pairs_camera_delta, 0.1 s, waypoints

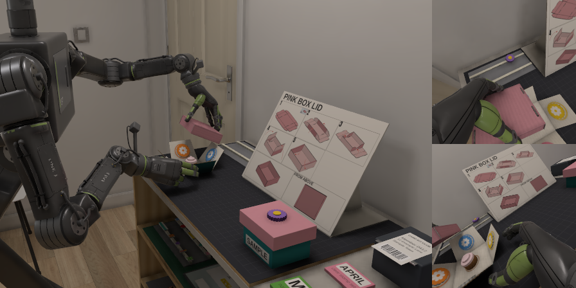R -110 79 1356, 31 19 93, 94 10 -33, 83, tips 15 -2 124, 23 96 125, 6 96 125, -10 40 66, -21 39 59. L -44 -71 1524, -16 96 -21, -87 -24 -42, 96, tips 15 13 123, 20 -103 125, 4 -109 125, -12 -110 120, -27 -101 104. Base. Camera 1362, 0 -95 -32

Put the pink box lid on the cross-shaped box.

R: position x=+0 y=-1 z=+1 rotation rx=+0.5 ry=-0.4 rz=+0.3 grip=-1 thumb thumb_x=+0 thumb_y=+0 thumb_z=+0 index index_x=+0 index_y=+0 index_z=+0 middle middle_x=+0 middle_y=-1 middle_z=+0 ring ring_x=+0 ring_y=+0 ring_z=+0 little little_x=+0 little_y=+0 little_z=+0 | L: position x=+0 y=+2 z=+1 rotation rx=+0.2 ry=+0.1 rz=+0.1 grip=-1 thumb thumb_x=+1 thumb_y=-8 thumb_z=+2 index index_x=+1 index_y=+1 index_z=+0 middle middle_x=+0 middle_y=+7 middle_z=+1 ring ring_x=-1 ring_y=+0 ring_z=+0 little little_x=-1 little_y=+0 little_z=+0 | base forward=+0 left=+0 turn_left=+0.0
